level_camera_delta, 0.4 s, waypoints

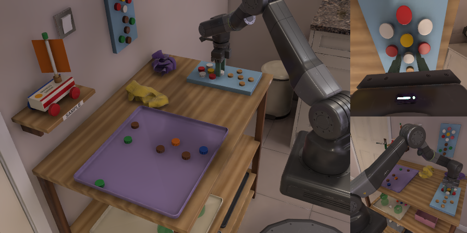R 155 871 1447, 0 100 0, 45 0 89, 40. Base. Camera 1750, -3 61 79, 100 6 0

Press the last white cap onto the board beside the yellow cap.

R500492499 B500500500
